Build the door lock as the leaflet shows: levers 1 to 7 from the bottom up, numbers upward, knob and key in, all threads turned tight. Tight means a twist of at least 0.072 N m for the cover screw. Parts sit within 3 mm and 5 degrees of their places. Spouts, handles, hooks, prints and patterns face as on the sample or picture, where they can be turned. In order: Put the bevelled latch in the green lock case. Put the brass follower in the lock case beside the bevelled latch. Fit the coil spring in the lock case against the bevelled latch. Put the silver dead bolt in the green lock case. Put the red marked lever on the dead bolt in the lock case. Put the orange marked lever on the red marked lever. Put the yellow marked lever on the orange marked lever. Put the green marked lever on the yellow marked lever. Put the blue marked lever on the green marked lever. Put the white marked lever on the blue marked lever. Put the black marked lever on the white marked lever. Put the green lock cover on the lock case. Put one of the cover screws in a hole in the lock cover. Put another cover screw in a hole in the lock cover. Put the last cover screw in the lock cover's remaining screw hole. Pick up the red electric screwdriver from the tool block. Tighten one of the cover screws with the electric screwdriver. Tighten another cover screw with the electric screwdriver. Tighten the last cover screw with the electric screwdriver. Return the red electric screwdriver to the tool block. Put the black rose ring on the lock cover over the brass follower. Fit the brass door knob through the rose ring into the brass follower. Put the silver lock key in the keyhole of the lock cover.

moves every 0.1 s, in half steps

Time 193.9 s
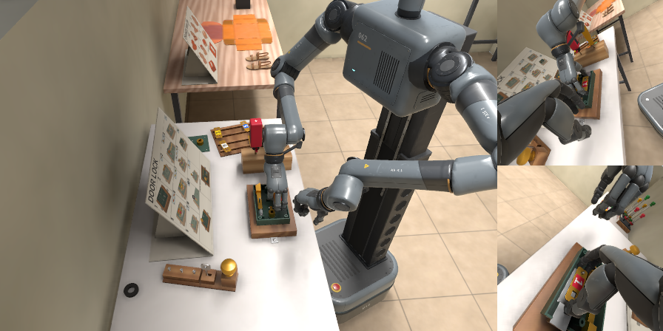C544 R528737457496599511508511401071t517501624i527590625m506589624r487541561e538675562 L550717420500600500561500421034t517478624i526428624m506428625r487460566e634624374

Rt500499500i500502500m500502500
Rt500498500i500503500m500503500
Rt500497500i500503500m500503500
Rt500495500i500505500m500507500r500500501
Rt500495500m500507500r500499503
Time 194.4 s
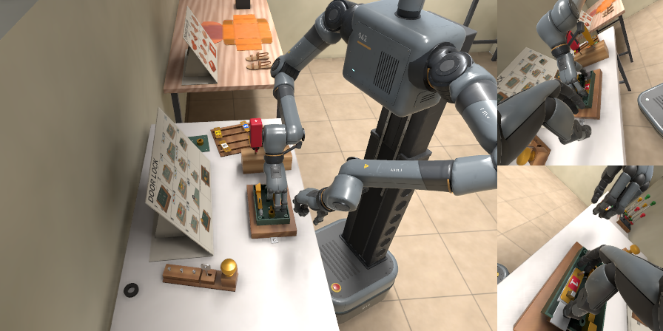C544 R528738457496599511508512401081t517497623i528595625m506594625r487541562e538675562 L550717420500600500561500421034t517478624i526428624m506428625r487460566e634624374

Rm500507500r500499504
Rm500505500r500499504
hold
Rm500501500
hold
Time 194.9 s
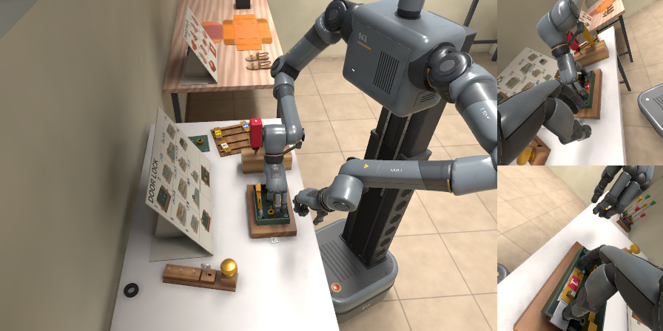C544 R528738457496599512508512401086t517495623i528596625m506599625r487540566e539675562 L550717420500600500561500421034t517478624i526428624m506428625r487460566e634624374

R496486501t500502500i500499500
R491460505t500507501i500497500m500497500r500500499
R470442511t500512502i500494501m500494500r500500497
R440442522498500499500t500513501i500494501m500493500
R420448540498498499500t500497499i500503500m500499500r500500502
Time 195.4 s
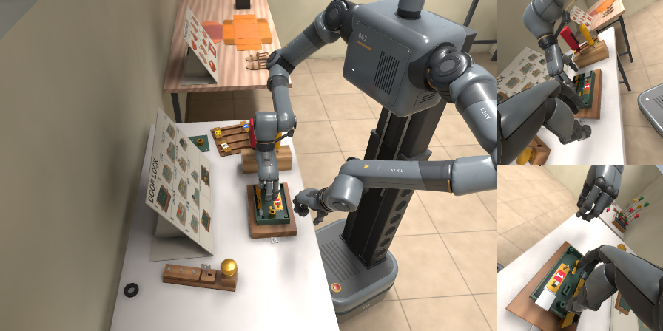C544 R521727460496599511508511401070t517505625i528591625m506594625r487540564e534670566 L550717420500600500561500421034t517478624i526428624m506428625r487460566e634624374

R416462562498498499500m500502500
R421474579499498498500m500503500
R429484592
R437490598499498498500
R442496602502498499500
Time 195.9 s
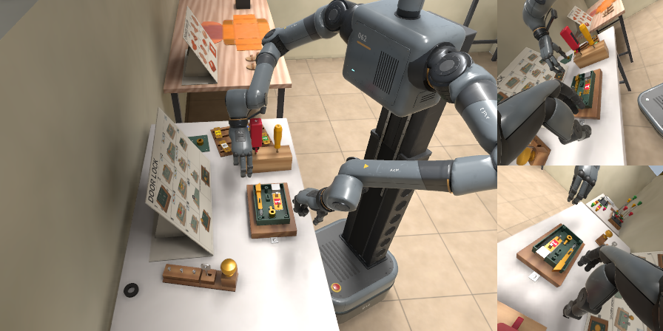C544 R499720485497600509510510401081t517498623i528596625m506596625r487540567e531657581 L550717420500600500561500421034t517478624i526428624m506428625r487460566e634624374

R445500604502498499500
R447502605502498499500
R452502606502498499500
R457504609
R466508612500498500500
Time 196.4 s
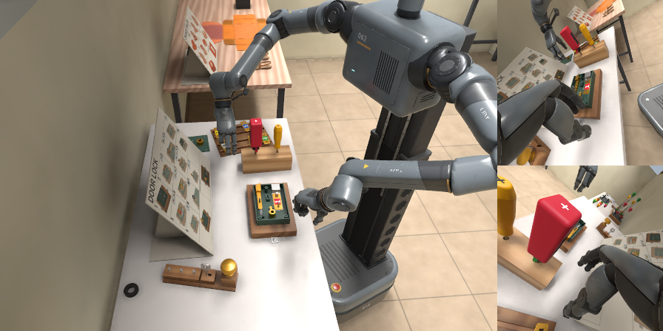C544 R486721514497599510512511401081t517498623i528596625m506596625r487540567e535645596 L550717420500600500561500421034t517478624i526428624m506428625r487460566e634624374

R481514612499498498500
R505522609498498499500
R537530598496498499500
R567536580493498498500
R588540560493500498500
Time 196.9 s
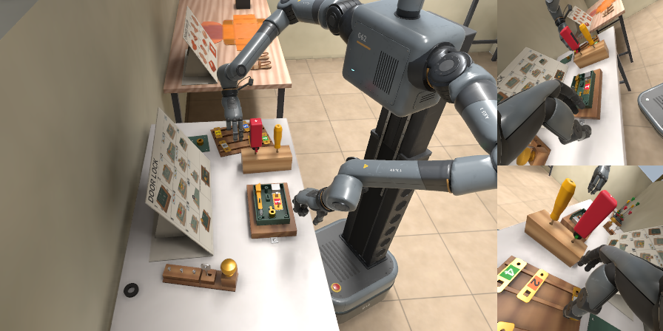C544 R495728540499600505514505401081t517498623i528596625m506596625r487540567e546635607 L550717420500600500561500421034t517478624i526428624m506428625r487460566e634624374

R587544541493500498500
R574546531
R547544519496500499500
R521538506
R504528501
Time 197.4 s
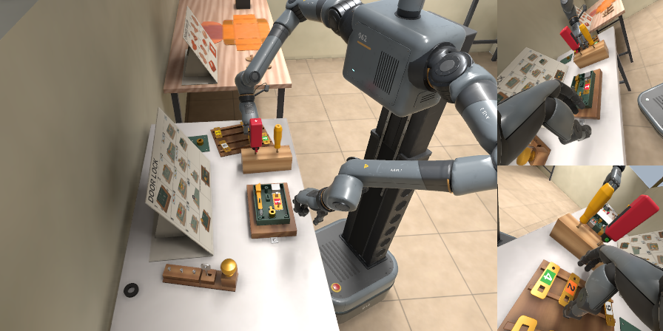C544 R509740546499600501514501401081t517498623i528596625m506596625r487540567e555634612 L550717420500600500561500421034t517478624i526428624m506428625r487460566e634624374

hold
R500502500
hold
hold
R498506499502498499500
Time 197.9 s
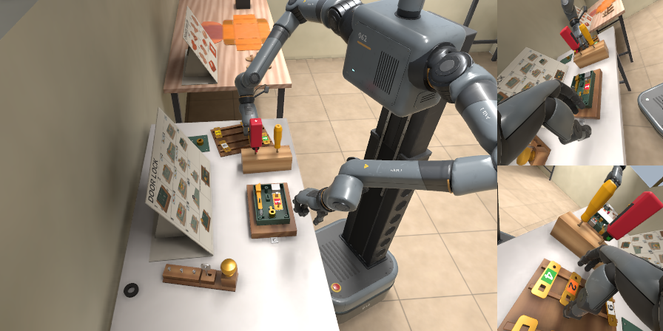C544 R509741546499600501515501401081t517498623i528596625m506596625r487540567e555636611 L550717420500600500561500421034t517478624i526428624m506428625r487460566e634624374

R498512499
R498518499
R498520501
R500522500
R500522500
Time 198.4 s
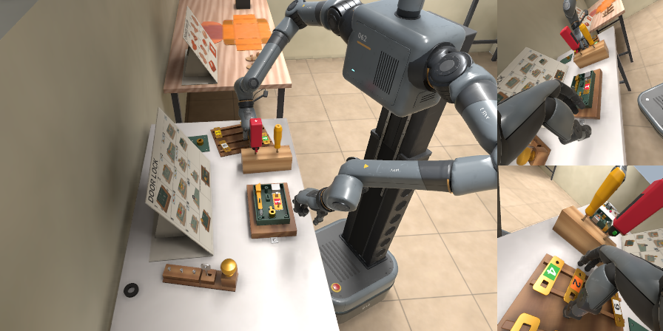C544 R508746546500600502515502401081t517498623i528596625m506596625r487540567e555641610 L550717420500600500561500421034t517478624i526428624m506428625r487460566e634624374

R500512500
hold
R500500500
hold
Rt500504500i500498500m500497500
Rt500506500i500496500m500495500
Ri500496500m500495500
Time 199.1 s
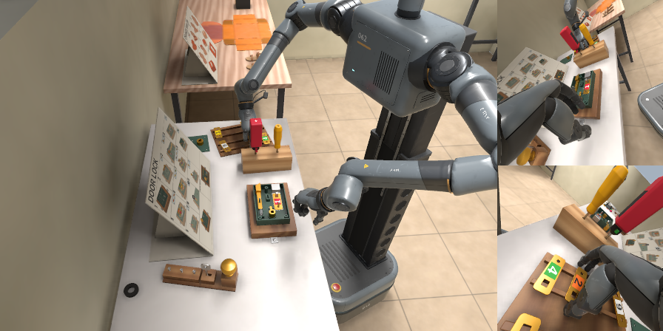C544 R508747546500600502515502401078t517500623i528595625m506594625r487540567e555642610 L550717420500600500561500421034t517478624i526428624m506428625r487460566e634624374

Rt500506500i500496500m500495500
Rt500501500i500496500m500499500
Ri500496500
Rt500504500i500499500m500498500r500500499
Rt500506501r500500497
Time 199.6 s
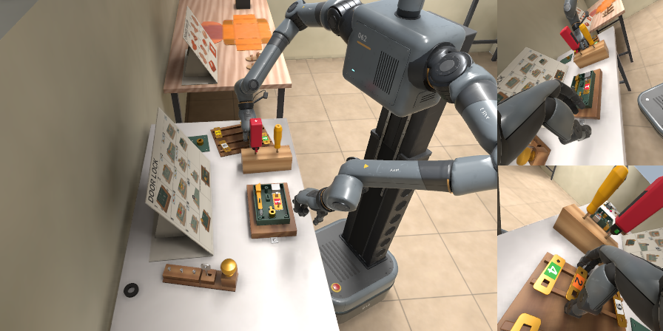C544 R508747546500600502515502401071t517503623i528590625m506591625r487540567e555642610 L550717420500600500561500421034t517478624i526428624m506428625r487460566e634624374

Rt500507500
Rr500500497
Ri500498500m500497500r500500498
Rt500504500r500501498
hold
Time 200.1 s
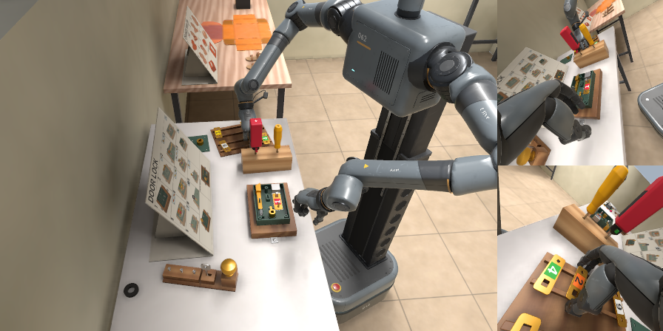C544 R508747546500600502515502401070t517504623i528591625m506591625r487540563e555642610 L550717420500600500561500421034t517478624i526428624m506428625r487460566e634624374

R500498500
R500492500
R500482500
R498466501
R493452496e490460507
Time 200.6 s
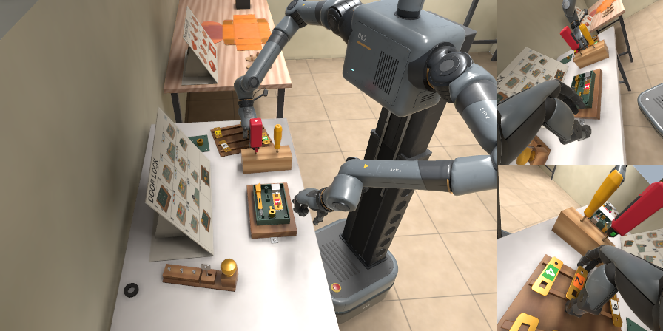C544 R508743546499600502515502401070t517504623i528591625m506591625r487541562e554639611 L550717420500600500561500421034t517478624i526428624m506428625r487460566e634624374

R469442486499502498500
R442434473498504499500
R428432461497504497500
R424434445499504496500
R437444420501504498500
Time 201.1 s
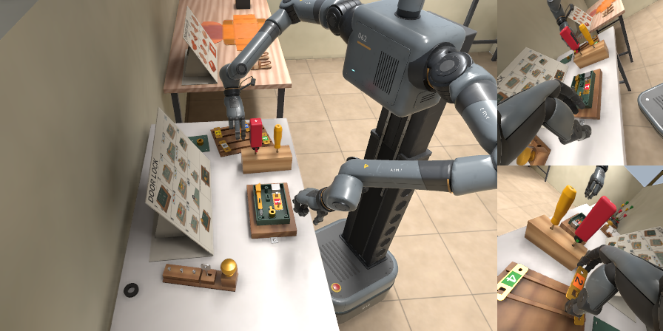C544 R493726537502600501512500401070t516504623i528591625m506591625r487541562e547635608 L550717420500600500561500421034t517478624i526428624m506428625r487460566e634624374

R462460399
R482474382502502501500
R498484380505502503500
R508490377505502503500
R515496379505502503500
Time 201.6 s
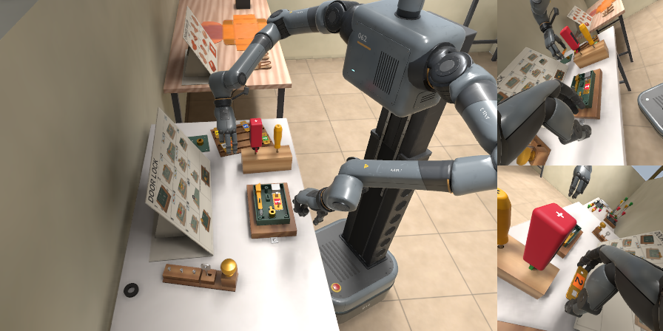C544 R488719506501600505510505401070t516504623i528591625m506591625r487541562e535646594 L550717420500600500561500421034t517478624i526428624m506428625r487460566e634624374

R523500381505500503500
R532502382505500503500
R546504386504502501500
R560504393504502501500
R575508407502502501500
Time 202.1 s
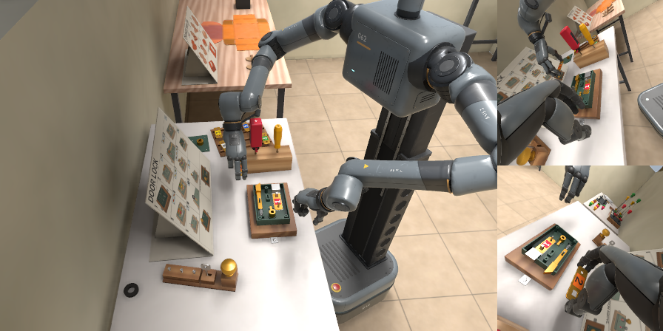C544 R498720474500599510509510401070t516504623i528591625m506591625r487541562e527659574 L550717420500600500561500421034t517478624i526428624m506428625r487460566e634624374

R590510424502502501500t501505501r500500499
R603514439
R605518453500502500500
R589530463500502500500
R565540475
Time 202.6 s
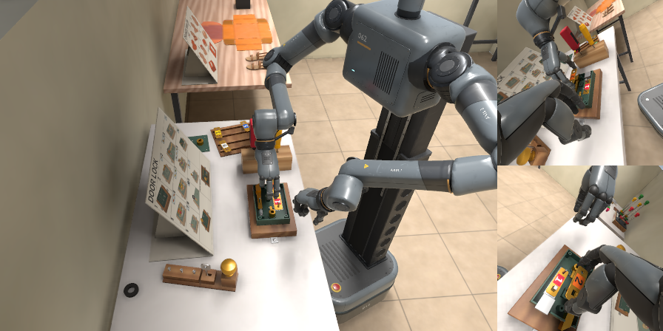C544 R522724459500599512507512401070t517504624i528591625m506591625r487541561e532669564 L550717420500600500561500421034t517478624i526428624m506428625r487460566e634624374

R536544487
R509536495
R498522501
hold
hold
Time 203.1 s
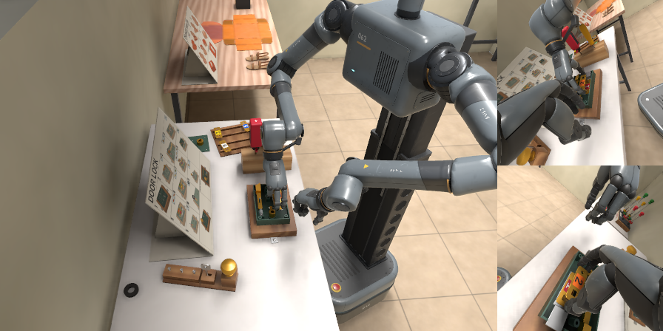C544 R528733456500599512507512401070t517504624i528591625m506591625r487541561e535673562 L550717420500600500561500421034t517478624i526428624m506428625r487460566e634624374

hold
R501504502
R497508505502498501500
R498508507
R499506504
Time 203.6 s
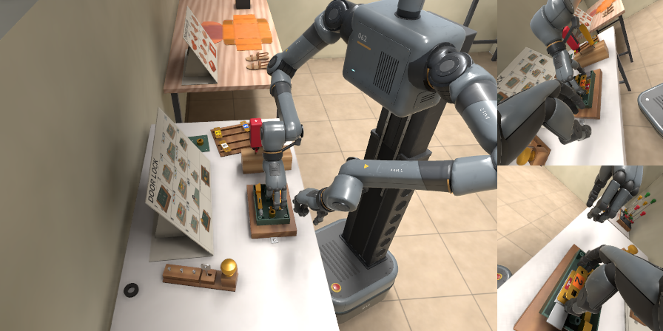C544 R528734457499599513507513401070t517504624i528591625m506591625r487541561e535673562 L550717420500600500561500421034t517478624i526428624m506428625r487460566e634624374

hold
hold
hold
R500500500500498500500
R500502500
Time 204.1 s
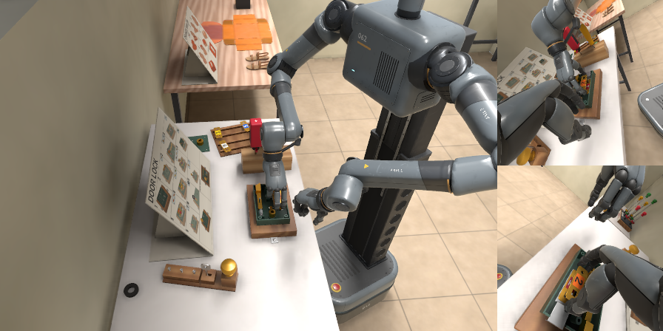C544 R528735457499599513508513401070t517504624i528591625m506591625r487541561e535673562 L550717420500600500561500421034t517478624i526428624m506428625r487460566e634624374

hold
R500502500
R500502500t499505500
R500502500
R500504500
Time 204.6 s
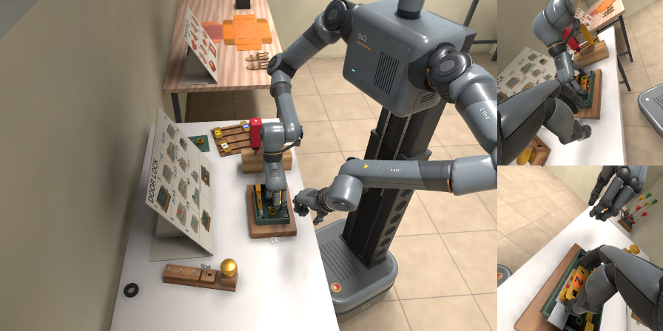C544 R528735457499599513508513401069t516505624i528591624m506590625r487541561e535673562 L550717420500600500561500421034t517478624i526428624m506428625r487460566e634624374

R501504502
R500504500
R500502500t501504500i500496501
Rm500499500
R500500500
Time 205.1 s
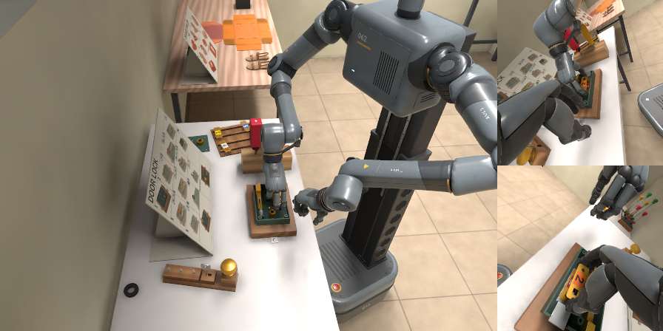C544 R528736457499599513508513401066t516506624i528591625m506588625r487541561e535673562 L550717420500600500561500421034t517478624i526428624m506428625r487460566e634624374

hold
hold
R500496500i500497500
R500494500
R500492500
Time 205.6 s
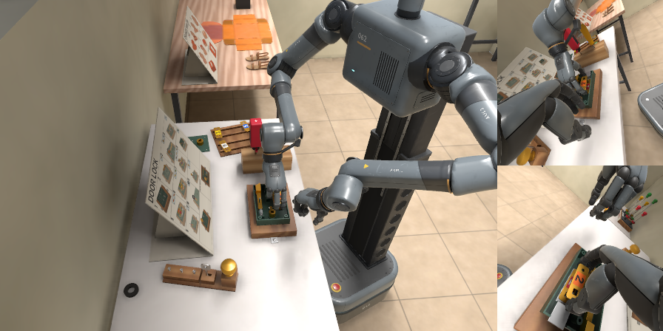C544 R528735457499599513508513401066t516506624i528591625m506588625r487541561e535673562 L550717420500600500561500421034t517478624i526428624m506428625r487460566e634624374

hold
R500496500
hold
R501498502
hold
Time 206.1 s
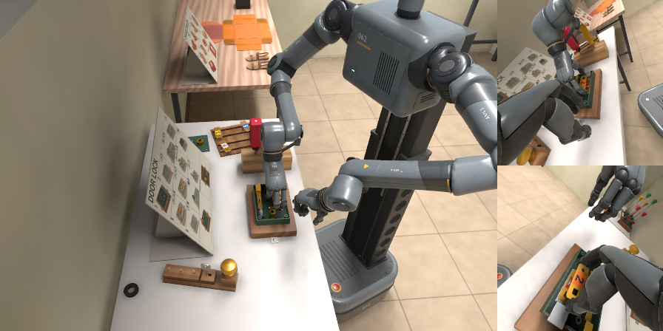C544 R528735457499599513508513401066t516506624i528591625m506588625r487541561e535673562 L550717420500600500561500421034t517478624i526428624m506428625r487460566e634624374

hold
hold
R500500500507504496500
R500500500512508492500
R498500501512508492500
R498500501510506493500
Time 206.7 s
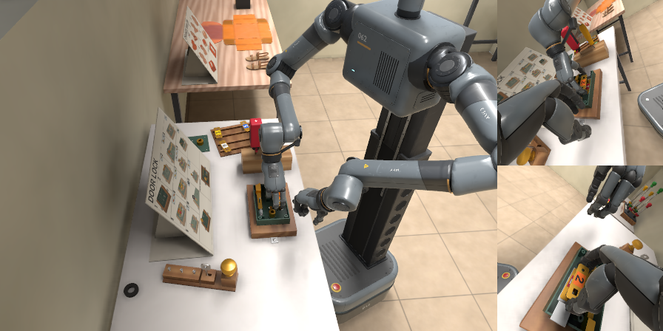C544 R528735458504598520505520402066t516506624i528591625m506588625r487541561e534673559 L550717420500600500561500421034t517478624i526428624m506428625r487460566e634624374

R500498500509504495500
R501500502506504498500
R501500502
hold
hold
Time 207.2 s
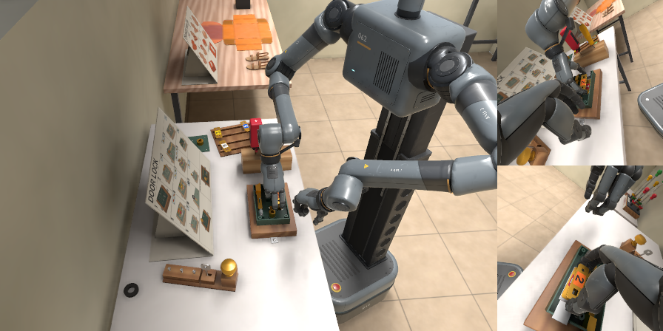C544 R528735458507597524502524403066t516506624i528591625m506588625r487541561e533672558 L550717420500600500561500421034t517478624i526428624m506428625r487460566e634624374

R500500500499500498500
R500502500
R498504501
R500504500
hold
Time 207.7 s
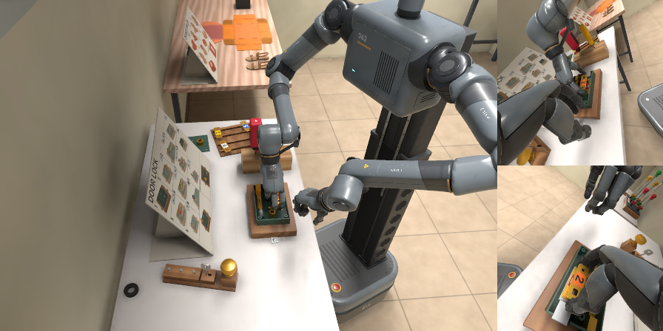C544 R528735458507597523503523403066t516506624i528591625m506587625r487541561e534673558 L550717420500600500561500421034t517478624i526428624m506428625r487460566e634624374

R500504500
R500506500
R500508500
hold
R499508502
